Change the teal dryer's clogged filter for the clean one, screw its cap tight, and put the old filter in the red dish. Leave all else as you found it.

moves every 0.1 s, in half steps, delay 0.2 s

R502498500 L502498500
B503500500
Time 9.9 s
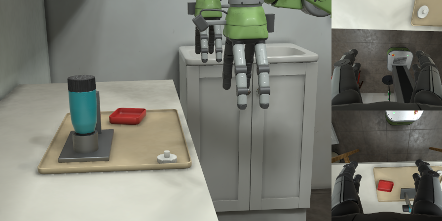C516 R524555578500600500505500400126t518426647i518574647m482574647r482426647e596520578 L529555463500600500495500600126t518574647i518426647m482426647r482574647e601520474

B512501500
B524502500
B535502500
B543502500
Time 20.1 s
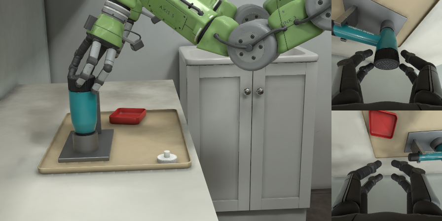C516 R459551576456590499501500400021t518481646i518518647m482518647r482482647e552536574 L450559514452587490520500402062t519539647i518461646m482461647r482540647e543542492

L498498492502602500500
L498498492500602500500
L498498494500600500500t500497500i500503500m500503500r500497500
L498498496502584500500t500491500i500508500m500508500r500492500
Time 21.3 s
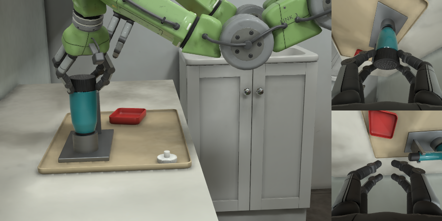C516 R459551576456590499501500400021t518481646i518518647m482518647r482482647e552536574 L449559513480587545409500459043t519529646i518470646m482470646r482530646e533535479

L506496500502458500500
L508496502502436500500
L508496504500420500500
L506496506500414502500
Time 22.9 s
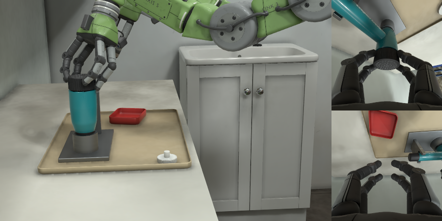C516 R459551576456590499501500400021t518481646i518518647m482518647r482482647e552536574 L449559515474587457586500449043t519529646i518470645m482471646r482529646e529525507

hold
hold
hold
Lt500480493i500530490m500530489r500471490
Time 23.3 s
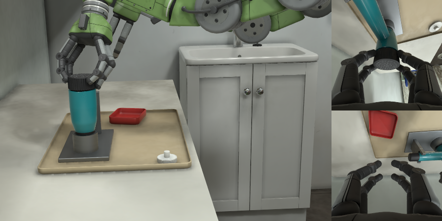C516 R459551576456590499501500400021t518481646i518518647m482518647r482482647e552536574 L449559515483587454594500466043t519529646i518470645m482471646r482529646e526522508

L502498498t500493499i500511498m500511498r500490498
Lt500501500i500499500m500499500r500501500
Lt500501500m500499500
Lt500501500i500498500m500498500r500501500
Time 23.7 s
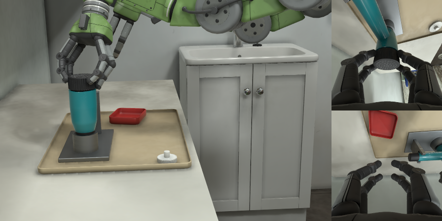C516 R459551576456590499501500400021t518481646i518518647m482518647r482482647e552536574 L449559514483587454594500466045t519530646i518469646m482470646r482531646e526522508

L504498498500504500500t500501500i500498500m500498500r500501500
L504498498500524500500t500505500i500495500m500494500r500505500
L506498498500548500500t499508500i500493501m500492500r500508500
L508498494500574500500t499506500i500495501m500494500r500507500
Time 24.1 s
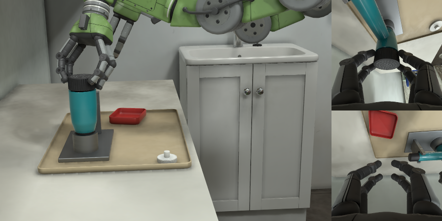C516 R459551576456590499501500400021t518481646i518518647m482518647r482482647e552536574 L449559515479587455591500459051t519534646i518466646m482466647r482534646e528524507

L508498490500592500500r500503500
L508500490500600500500
L506500492500602500500
L502500490500602500500
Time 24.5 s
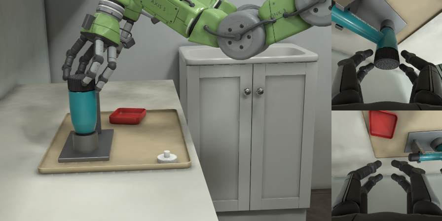C516 R459551576456590499501500400021t518481646i518518647m482518647r482482647e552536575 L450559514457587477547500412062t518539646i518461647m482460647r482540646e540538498

L500498490500602500500
L500500492500602500500
L500498494502602500500
L500498494502602500500
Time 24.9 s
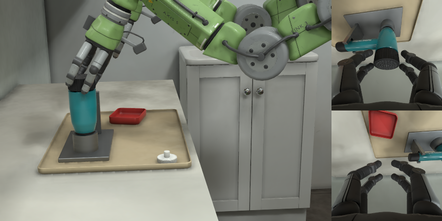C516 R459551576456590499501500400021t518481646i518518647m482518647r482482647e552536575 L450559514453587513472500404062t518539646i518461647m482460647r482540646e544543487

L498498494502600500500t500497500i500503500m500503500r500497500
L498498496502584500500t500492500i500508500m500508500r500492500
L498498498500562502500t500488500i500512500m500512500r500488500
L500498498500534502500t500498500i500504500m500504500r500496500
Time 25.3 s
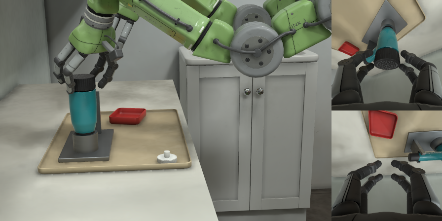C516 R459551576456590499501500400021t518481646i518518647m482518647r482482647e552536575 L449559513474587542416501446056t518536646i518464647m482463647r482537646e536537480

L502498500500512500500t500490498i500516496m500515496r500485497
Lt500480494i500531489m500530490r500471490
L504498500t500471490i500540483m500539484r500460484
Li500538484m500537485
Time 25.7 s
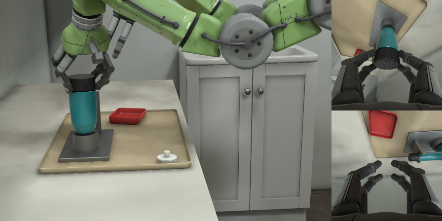C516 R459551576456590499501500400021t518481646i518518647m482518647r482482647e552536574 L449559513480587546409501460045t519531646i518470646m482470646r482531646e533535479

L502496500500496500500m500535485r500462484
L504496500502480500500
L506496500502458500500t499474490
L508496502502436500500
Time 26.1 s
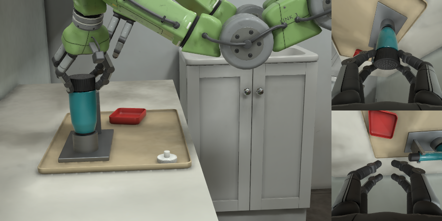C516 R459551576456590499501500400021t518481646i518518647m482518647r482482647e552536574 L449559513477587544411500454044t519530646i518470646m482471646r482530646e534536480

L508496504500420500500
L506496506500414500500
L504496506502412502500
L504496506502412502500
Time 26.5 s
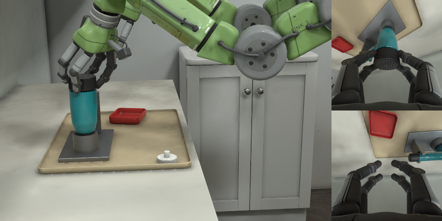C516 R459551576456590499501500400021t518481646i518518647m482518647r482482647e552536574 L450559514458587524449500414044t519530646i518470646m482471646r482530646e542542484

L504496506502412500500
L502498506502410500500
L500498506500410502500
L500496506500412502500
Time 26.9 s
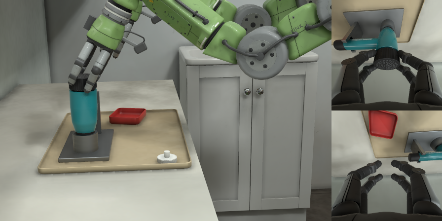C516 R459551576456590499501500400021t518481646i518518647m482518647r482482647e552536574 L450559514451587493514500401044t519530645i518470646m482471646r482530646e543541493

L498496504500414500500
L498498504500412500500
L498498504500414502500
L498496502500430502500
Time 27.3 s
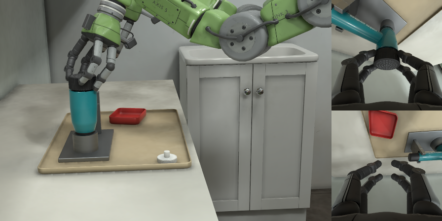C516 R459551576456590499501500400021t518481646i518518647m482518647r482482647e552536574 L449559514466587464573500431044t519530645i518470646m482471646r482530646e535532503

L500496500500448500500t500480494i500530490m500528490r500471490
L502498500500472500500t500493499i500511498m500510498r500490498
Lt500501500i500500501m500499500r500501500
L504498498500498500500t500501500i500499500m500499500
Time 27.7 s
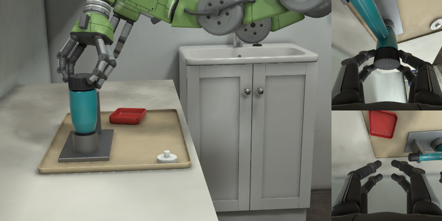C516 R459551576456590499501500400021t518481646i518518647m482518647r482482647e552536574 L449558515483587453594500465045t519531646i518470646m482471646r482531646e527522508

Lt500501500i500498500m500499500r500501500
Lt500501500i500498500m500499500r500501500
L502498498500506500500t500505500i500494500m500494500r500505500
L504498498500524500500t499507500i500493500m500491500r500507500
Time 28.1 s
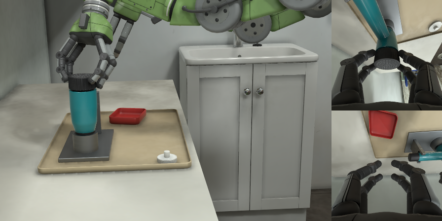C516 R459551576456590499501500400021t518481646i518518647m482518647r482482647e552536574 L449558515483587453594500466050t519533646i518467646m482468646r482534646e526521508

L506498496500548500500t499505500r500505500
L508500494500574500500m500497500
L508498492500592500500
L508498490500600500500
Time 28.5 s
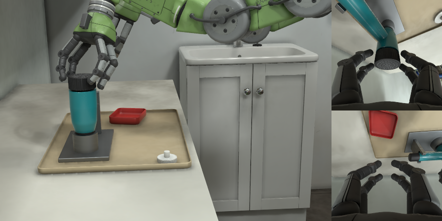C516 R459551576456590499501500400021t518481646i518518647m482518647r482482647e552536575 L449558515468587462577500436062t518539646i518461646m482460646r482539646e534530504

L506500490500602500500
L502500490500602500500
L500500492500602500500
L500500492502602500500
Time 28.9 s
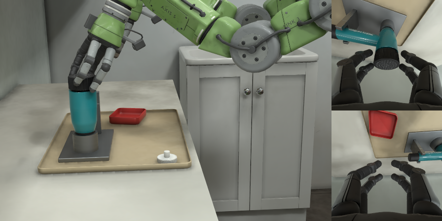C516 R459551576456590499501500400021t518481646i518518647m482518647r482482647e552536575 L450558514451587495511500401062t518539646i518461646m482460646r482539646e543541492

L500500492502602500500
L498498494500604500500
L498498494500600500500t500497500i500503500m500503500r500497500
L498496496502582500500t500492500i500508500m500508500r500492500
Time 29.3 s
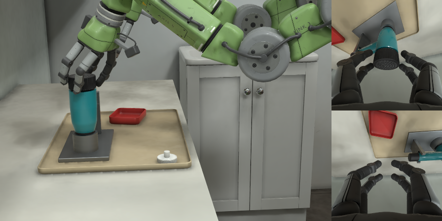C516 R459551576456590499501500400021t518481646i518518647m482518647r482482647e552536575 L449559513462587531438500422062t518539646i518461646m482461646r482539646e541541483

L498498498502562500500t500488500i500512500m500512500r500488500
L500498498500536502500t500498500i500504500m500504500r500496500
Lt500490498i500517496m500517496r500484496
L504498500500500500500t500479493i500532489m500531489r500470489
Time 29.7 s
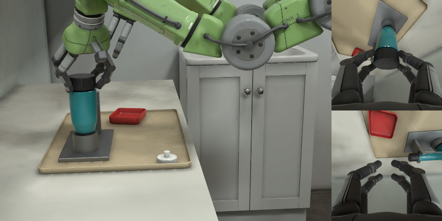C516 R459551576456590499501500400021t518481646i518518647m482518647r482482647e552536574 L449558513480587546409500459049t518532646i518467647m482467647r482532647e533534479

Lt500471490i500539484m500539484r500461484
Li500537485m500537485
hold
Lr500464485
Lt500474491i500537485
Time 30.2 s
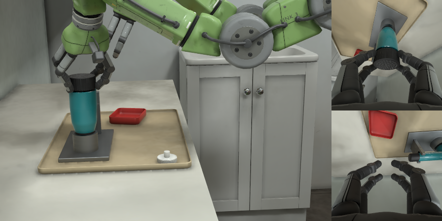C516 R459551576456590499501500400021t518481646i518518647m482518647r482482647e552536574 L449559513480587545409500459044t519530646i518470645m482470646r482529646e533534479

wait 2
L504496500502480500500
L506496500502456500500
L508496502502436502500
L508496504500420502500
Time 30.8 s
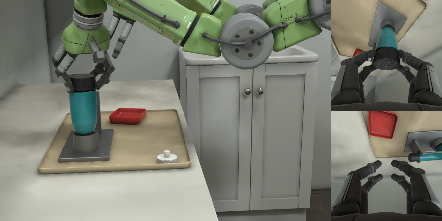C516 R459551576456590499501500400021t518481646i518518647m482518647r482482647e552536574 L449559513476587543414500450044t519530645i518470645m482470646r482529646e536537480

L508496506502412500500
L504496506502412500500
L502498506502412502500
L502498506500412502500
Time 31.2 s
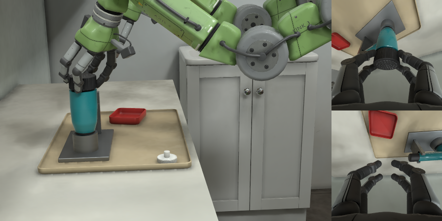C516 R459551576456590499501500400021t518481646i518518647m482518647r482482647e552536574 L450558514456587521457500410044t519530645i518470646m482471646r482529646e544542486

L502496506500412500500
L500496506502412500500
L500498504500412502500
L500496504500412502500
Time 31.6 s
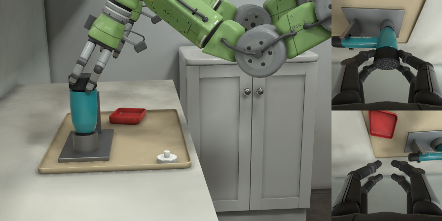C516 R459551576456590499501500400021t518481646i518518647m482518647r482482647e552536574 L450558514452587489522500402044t519530645i518470645m482471646r482529646e542539495

L498496504500412502500
L496498504500414500500
L498496504500428500500
L500496502498448500500t499480494i501529491m501528490r501472490
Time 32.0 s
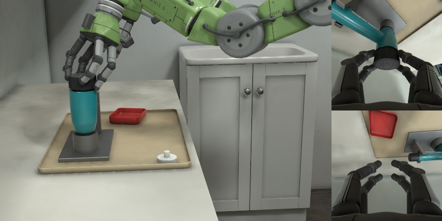C516 R459551576456590499501500400021t518481646i518518647m482518647r482482647e552536574 L449558514469587462578500437044t519530645i518470645m482471646r482529646e532528505

L502498500498472502500t500493499i500510498m500510498r500490498
L504498498500492502500t500501500i500500501m500499500r500501500
Lt500501500i500499500
L504498498500500500500t500501500i500499500m500499500r500501500
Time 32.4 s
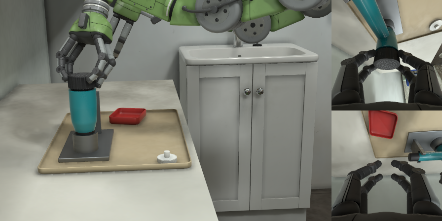C516 R459551576456590499501500400021t518481646i518518647m482518647r482482647e552536574 L449558515483587453594500466046t519531646i518469646m482470646r482531646e527521508

Lt500501500i500498500m500499500r500501500
L502498500500504500500t500505500i500495500m500494500r500506500
L504498498500524500500t499508500i500492500m500491500r500508500
L506498496500548500500t499505500i500495500m500493500r500507500
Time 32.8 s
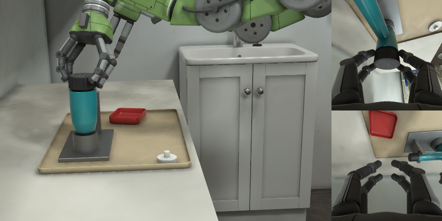C516 R459551576456590499501500400021t518481646i518518647m482518647r482482647e552536574 L449558515483587453594500466051t520534646i518467646m482468646r482533646e527522508

L508500494500574500500m500497500r500503500
L508498492500594500500
L508498490500600500500
L506500490500602500500
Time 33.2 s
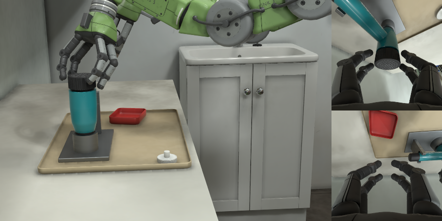C516 R459551576456590499501500400021t518481646i518518647m482518647r482482647e552536575 L449558515465587465571500429062t519540646i518461646m482460646r482540646e537534501

L502500490500602500500
L500500490500602500500
L500498492500602500500
L500500494500602500500
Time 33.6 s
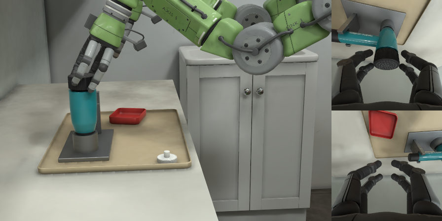C516 R459551576456590499501500400021t518481646i518518647m482518647r482482647e552536575 L450558514451587500501500400062t519539646i518461646m482460646r482540646e544542490

L498498494502602500500
L498498494502600500500t500497500i500503500m500503500r500497500
L498498496502584500500t500492500i500508500m500508500r500492500
L498498498500562500500t500488500i500512500m500512500r500488500
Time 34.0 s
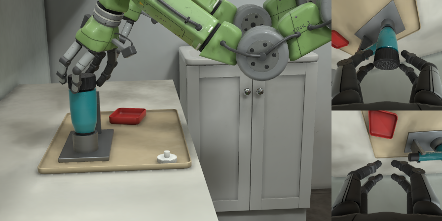C516 R459551576456590499501500400021t518481646i518518647m482518647r482482647e552536575 L449558513464587534431500428062t519539646i518461646m482460646r482540646e538539481

L500498498500534502500t500499500i500501500m500502500r500498500
L504498498500512502500t500494499i500511498m500511498r500489498
Lt500483495i500526492m500525492r500475492
Lt500472491i500538485m500538485r500462485
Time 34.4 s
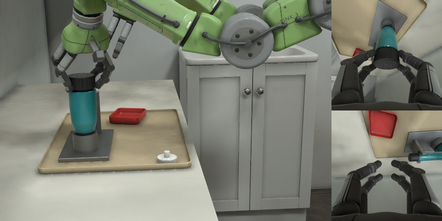C516 R459551576456590499501500400021t518481646i518518647m482518647r482482647e552536574 L449558513480587546409500459049t519533646i518467646m482467647r482533647e533534479

L502496500500498500500t500473490i500537484m500537484r500462484
L502496500500496500500i500537485
L502496500500480500500r500464485
L504496502502458500500
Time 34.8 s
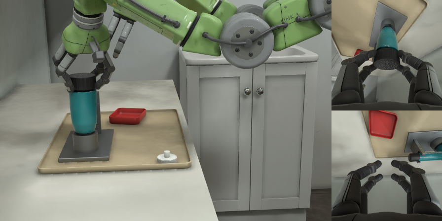C516 R459551576456590499501500400021t518481646i518518647m482518647r482482647e552536574 L449558513480587545409500459043t519530645i518471645m482470646r482529646e533535479

L508496502502436502500
L508496504500420502500
L506496504500414500500
L504496506502412500500
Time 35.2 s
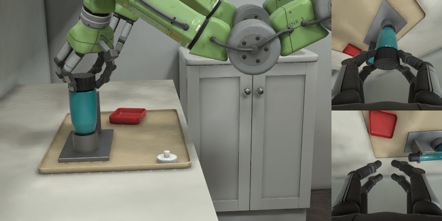C516 R459551576456590499501500400021t518481646i518518647m482518647r482482647e552536574 L450558513465587534430500429043t519530645i518471645m482470646r482529646e541540483

L504496506502412502500
L504496506500412502500
L502496506500412500500
L500496506500412500500
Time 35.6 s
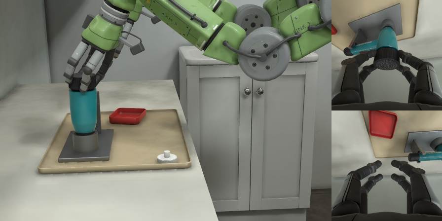C516 R459551576456590499501500400021t518481646i518518647m482518647r482482647e552536574 L450558514451587506489500401043t519530645i518471645m482470646r482529646e544542490

L500496504500412502500
L500496504500412502500
L498498504500412500500
L498496504500414500500
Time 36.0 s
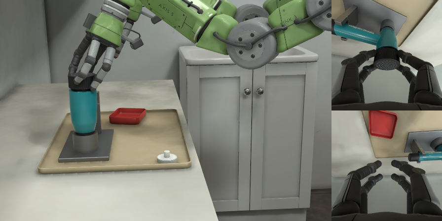C516 R459551576456590499501500400021t518481646i518518647m482518647r482482647e552536574 L450558514458587474553500415043t519530645i518471645m482471646r482529646e538535500

L498496502498428500500
L500496500498448500500
L502496500500472500500
hold
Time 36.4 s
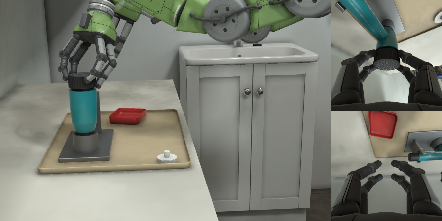C516 R459551576456590499501500400021t518481646i518518647m482518647r482482647e552536574 L449558515480587455591500459043t519530645i518471645m482471646r482529646e527522508

hold
hold
hold
L504498498498500500500
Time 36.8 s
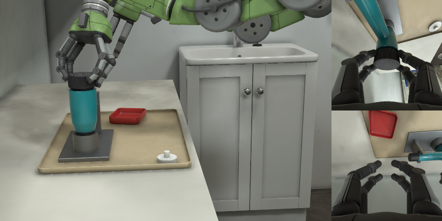C516 R459551576456590499501500400021t518481646i518518647m482518647r482482647e552536574 L449558515483587454594500466043t519530645i518471645m482471646r482529646e526521508

L504500496
hold
L502498498
hold
